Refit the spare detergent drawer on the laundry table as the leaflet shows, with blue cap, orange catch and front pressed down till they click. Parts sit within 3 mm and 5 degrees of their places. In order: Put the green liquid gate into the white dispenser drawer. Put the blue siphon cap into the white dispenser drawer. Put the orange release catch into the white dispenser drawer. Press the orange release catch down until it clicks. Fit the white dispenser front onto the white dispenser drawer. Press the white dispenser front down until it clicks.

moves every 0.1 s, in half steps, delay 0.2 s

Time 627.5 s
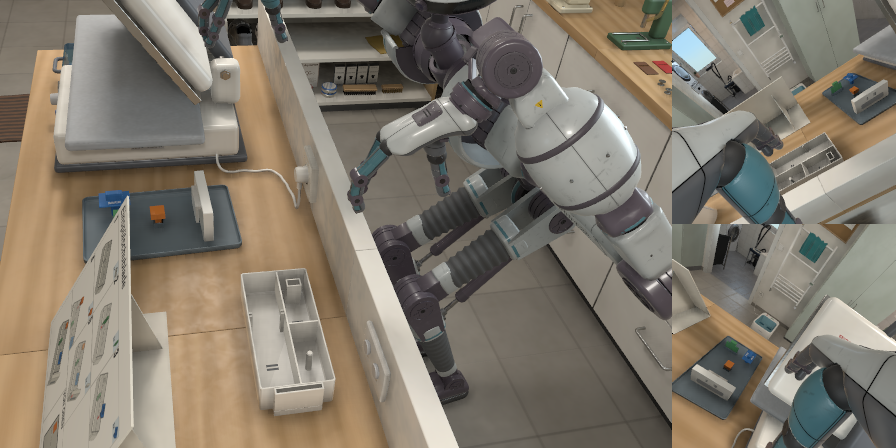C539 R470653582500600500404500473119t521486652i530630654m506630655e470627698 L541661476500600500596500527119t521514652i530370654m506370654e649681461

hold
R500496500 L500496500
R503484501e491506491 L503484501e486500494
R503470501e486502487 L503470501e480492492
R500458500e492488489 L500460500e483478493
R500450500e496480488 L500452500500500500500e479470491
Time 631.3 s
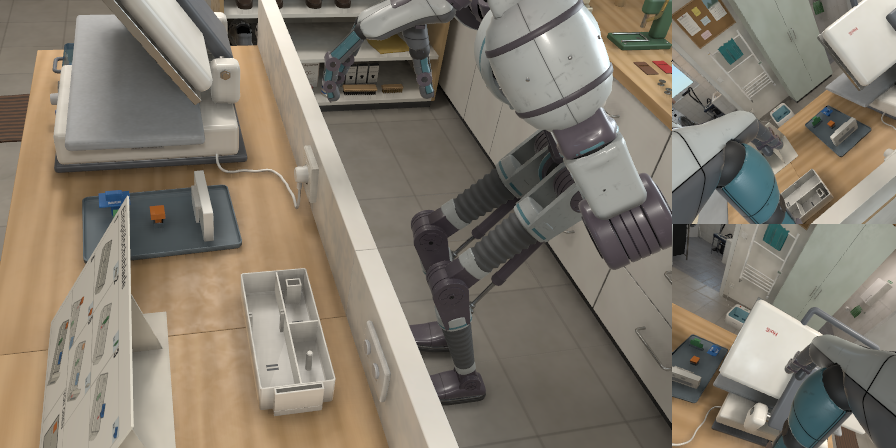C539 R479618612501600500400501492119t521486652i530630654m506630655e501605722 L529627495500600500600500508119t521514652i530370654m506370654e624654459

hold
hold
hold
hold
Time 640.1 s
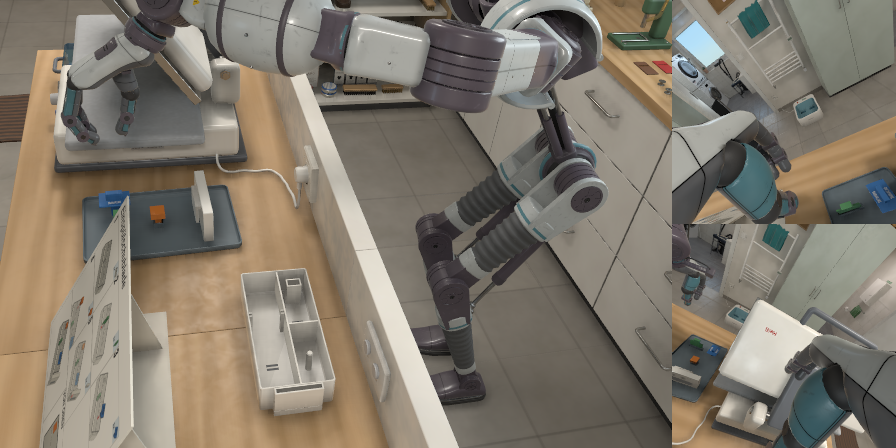C539 R481618613500600500400500492119t521486652i530630654m506630655e501605722 L420666511500600499592500540028t522466653i530417655m506418654e554610482

L489608522501510502500
L489606522500510500500
L490606524500510500500
L491598521501508502500
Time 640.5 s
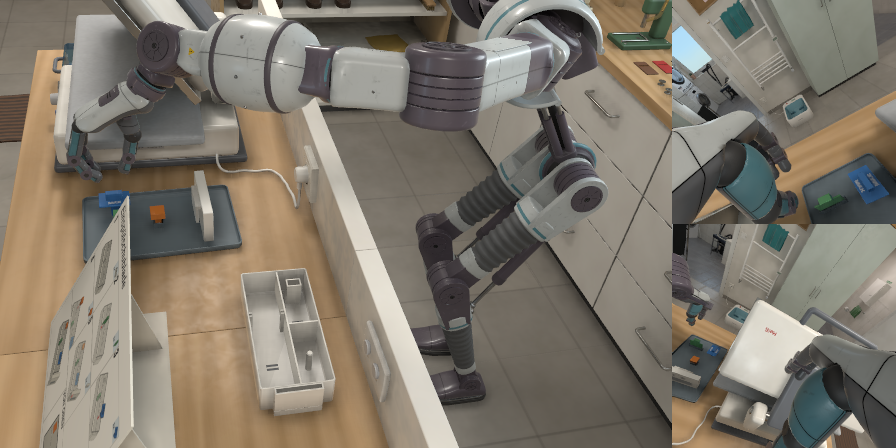C539 R481618613500600500400500492119t521486652i530630654m506630655e501605722 L417690516500600499595500532028t522466653i530417655m506418654e550618482

L494574514501506502500e488532502
L496544509e491526500
L498520505500502500500e494514501
Le500502500
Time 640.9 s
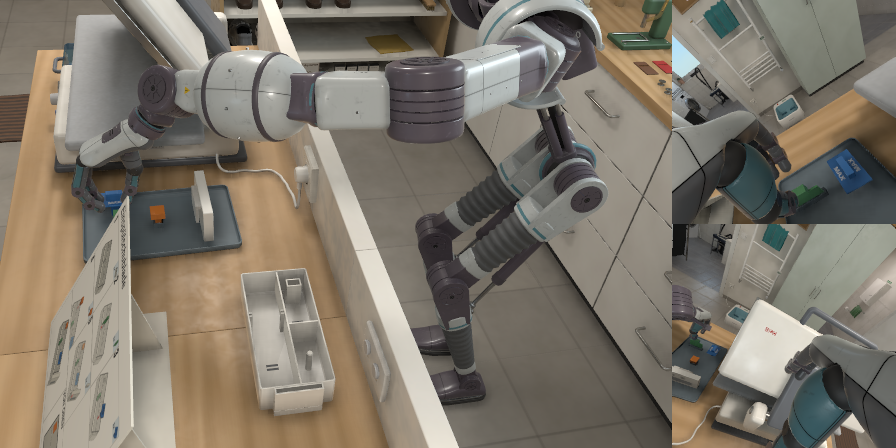C539 R480618613501600500400501492119t521486652i530630654m506630655e501605722 L415709520500600499596500527028t522466653i530417655m506418654e545625484

hold
hold
hold
hold
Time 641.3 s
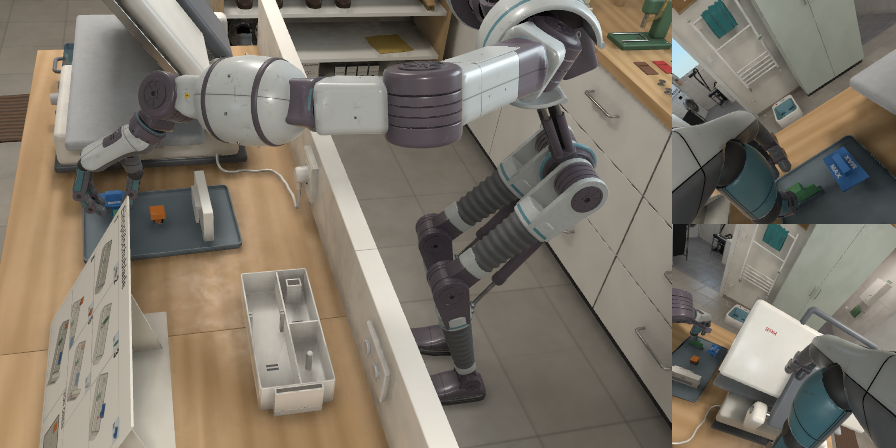C539 R481618613500600500400500492119t521486652i530630654m506630655e501605722 L415710520500600499596500527028t522466653i530417655m506418654e544627484

L500508500
L500516500
L501526502503500501500
L501532502t500498500i500502500m500502500
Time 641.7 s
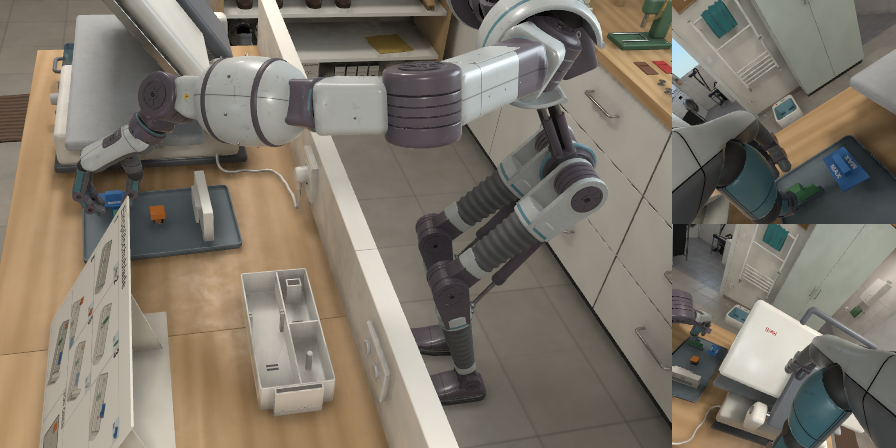C539 R481618613500600500400500492119t521486652i530630654m506630655e501605722 L415711520500600499596500527028t522466653i530417655m506418654e544627484

L501530502t500495500i500506500m500505500
L501520502m500505500
L501508502t500496500i500506500m500505500
Lt500496500i500506500m500505500
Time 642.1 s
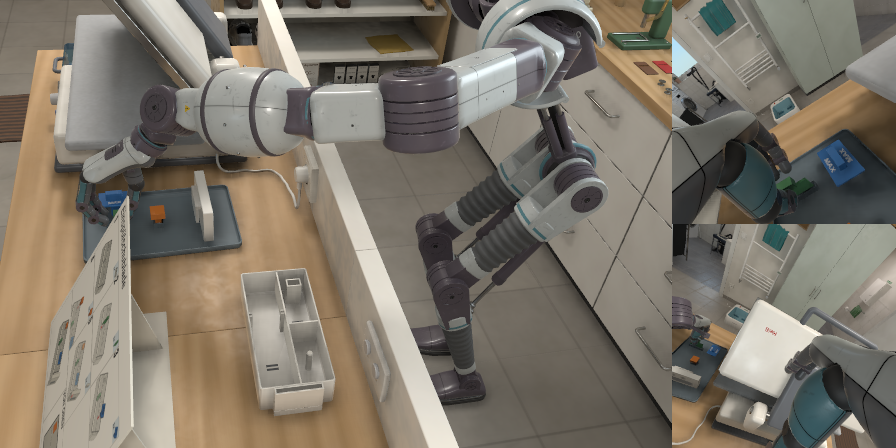C539 R480618613500600500400500492119t521486652i530630654m506630655e501605722 L415717521500600500596500527021t522463653i530421655m506421655e544629484

Lt500496500i500506500m500505500
L500500500t500496500i500505500m500505500
Lt499496500m500504500
Lt500493498i500505498m500502499
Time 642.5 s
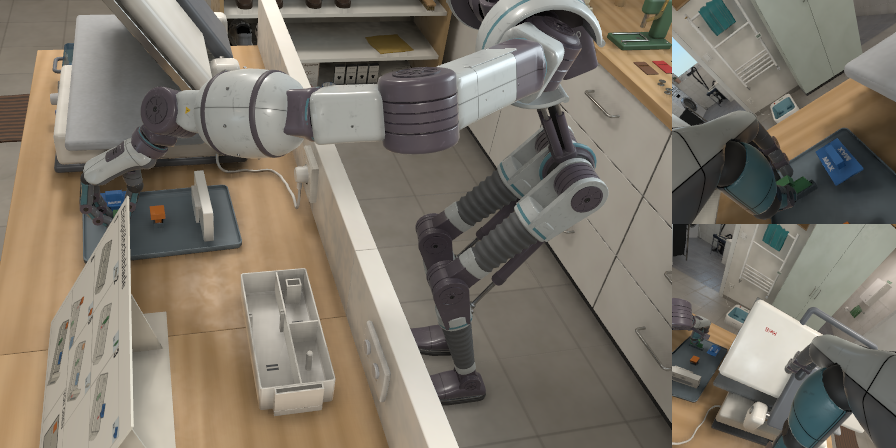C539 R481618613500600500400500492119t521486652i530630654m506630655e501605722 L416718521500600501596500527010t522459653i530428655m506427655e543630484

Lt502480493i500513495m500505497
Lt503471488i499519492m500508495
Lt503475490i499517493
Lt503475490i499519492m501509496
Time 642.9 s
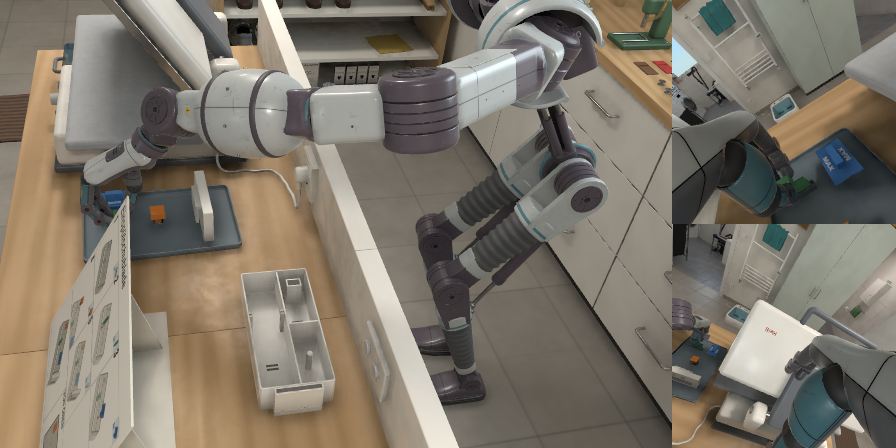C539 R481618613500600500400500492119t521486652i530630654m506630655e501605722 L416718521500600501596500527007t522456653i530429655m506429654e543630484

hold
hold
L500488500
L500474500
L500450500502500499500t503476491i500518493
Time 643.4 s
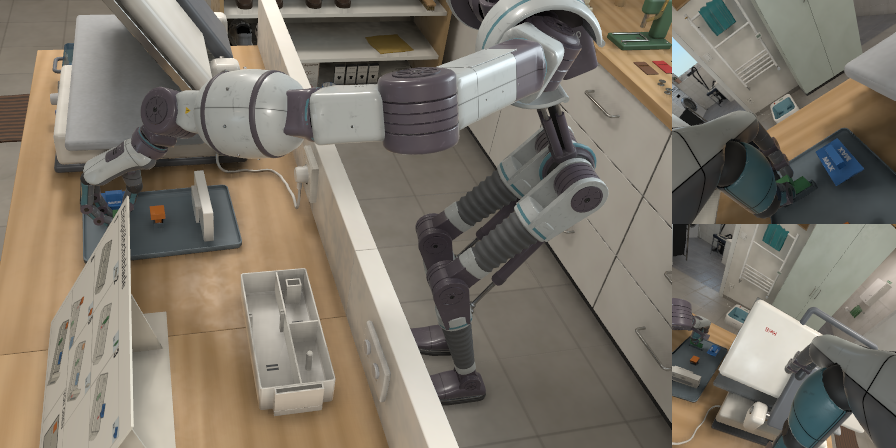C539 R481618613500600500400500492119t521486652i530630654m506630655e501605722 L415718521499600501596500527006t522456653i529429655m506429654e543630484

L503434501
L511426494500506500500
L523434483499514498500t502477491
L540454469499524498500e555498464
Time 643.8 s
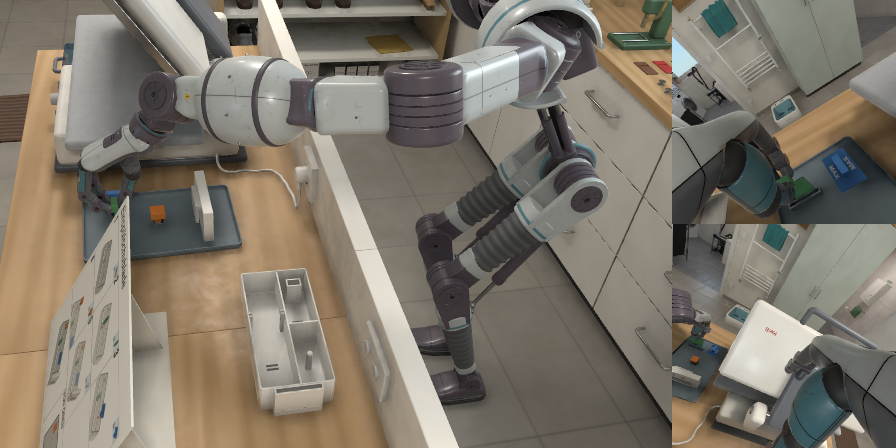C539 R480618613501600500400501492119t521486652i530630654m506630655e501605722 L416708521500600501596500527006t522456653i530430655m506429654e545626483

L554476460501532497500e567512455
L560494455501536497500e567522455
L560496455501538497500e570522458
L562502455501538497500e566526462
